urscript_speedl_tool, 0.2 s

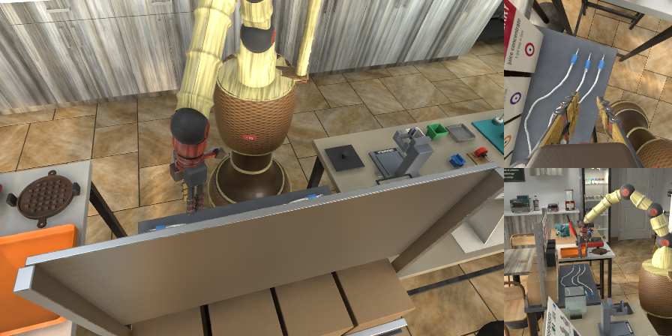R -149 717 447, -11 99 -7, -55 0 84, 38. Base. Camera 876, 3 78 62, 100 -4 0

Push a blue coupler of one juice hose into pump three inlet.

speedl(in_tool([0.122, -0.005, 0.200, -0.09, 0.11, 0.53]), a=5)
rq_move(181)
set_base([0.000, 0.000, 0.00])
